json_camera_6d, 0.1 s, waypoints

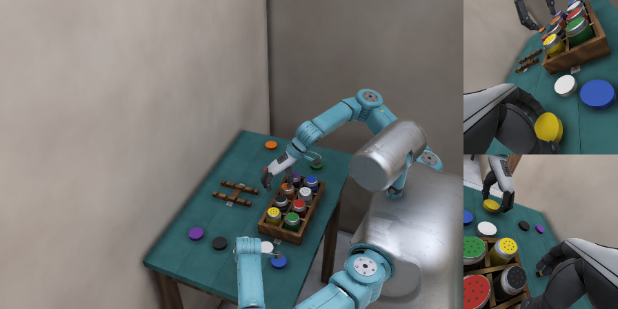R 165 112 1508, 7 78 62, -98 17 -11, 52, tips 15 13 124, 22 80 125, 4 79 125. L 50 344 1365, 8 78 62, 22 59 -77, 45, tips 15 -16 124, 22 -76 126, 4 -75 125. Base. Camera 2004, -8 -78 -62
{"right": {"position": [0.165, 0.112, 1.508], "rotation": [0.187, 0.606, -0.773, -0.980, 0.168, -0.106], "gripper": 0.052, "thumb": [0.015, 0.013, 0.124], "index": [0.022, 0.080, 0.125], "middle": [0.004, 0.079, 0.125]}, "left": {"position": [0.050, 0.344, 1.365], "rotation": [0.972, -0.197, 0.127, 0.222, 0.594, -0.773], "gripper": 0.045, "thumb": [0.015, -0.016, 0.124], "index": [0.022, -0.076, 0.126], "middle": [0.004, -0.075, 0.125]}, "base": [0.000, 0.000, 0.000]}

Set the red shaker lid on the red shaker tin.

{"right": {"position": [0.159, 0.075, 1.570], "rotation": [0.168, 0.604, -0.779, -0.983, 0.167, -0.083], "gripper": 0.056, "thumb": [0.015, 0.011, 0.124], "index": [0.021, 0.082, 0.125], "middle": [0.004, 0.083, 0.125]}, "left": {"position": [0.072, 0.281, 1.373], "rotation": [0.970, -0.210, 0.119, 0.224, 0.597, -0.770], "gripper": 0.031, "thumb": [0.016, -0.030, 0.123], "index": [0.021, -0.067, 0.124], "middle": [0.005, -0.071, 0.124]}, "base": [0.000, 0.000, 0.000]}
